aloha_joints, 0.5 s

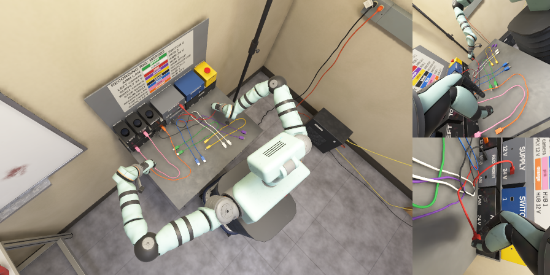R joints 103 47 -125 107 42 -62 92, 555 -185 72, 33 -48 -81, 82 57 0, 1, tips 12 30 104, 13 50 106, 6 38 53. L joints 121 103 -124 103 -56 70 86, 412 369 236, 0 0 -100, -26 97 0, 13, tips 13 -22 104, 13 -57 105, 5 -37 62. Torso joints 264. Base. Camera 108 336 1304, 24 -25 -94, -61 -79 6
[2.106, 1.790, -2.173, 1.803, -0.981, 1.230, 1.507, 0.16, 0.013, -0.022, 0.104, 0.013, -0.057, 0.105, 0.005, -0.037, 0.062, 1.802, 0.819, -2.176, 1.864, 0.739, -1.088, 1.613, 0.02, 0.012, 0.030, 0.104, 0.013, 0.050, 0.106, 0.006, 0.038, 0.053, 0.264, 0.000, 0.000, 0.000]

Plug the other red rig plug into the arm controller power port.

[2.106, 1.789, -2.173, 1.804, -0.981, 1.230, 1.507, 0.16, 0.012, -0.022, 0.104, 0.012, -0.057, 0.105, 0.005, -0.037, 0.062, 1.684, 0.938, -2.108, 1.640, 0.066, -0.283, 1.179, 0.00, 0.015, 0.048, 0.097, 0.016, 0.031, 0.098, 0.006, 0.038, 0.052, 0.264, 0.000, 0.000, 0.000]
